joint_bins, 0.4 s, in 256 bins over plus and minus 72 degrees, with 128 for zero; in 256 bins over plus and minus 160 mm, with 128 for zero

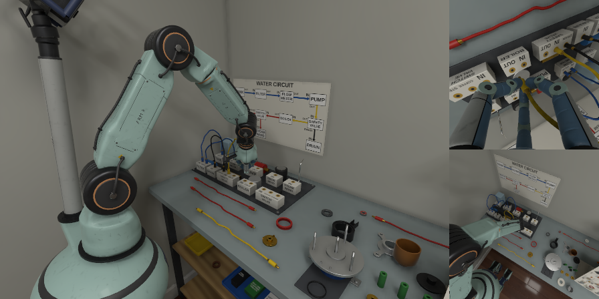R joints 8 21 113 51 31 -94, 509 18 138, 33 33 -88, 65 60 47, 8, tips 0 -12 145, 10 5 146, -10 6 145. Torso joints 274. Base. Camera -154 -593 590, 62 69 -38, 73 -68 -5

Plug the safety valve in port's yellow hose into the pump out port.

128 149 90 111 154 123 17 128 128 128 128 128 128 128 128 128 128 128 128 128
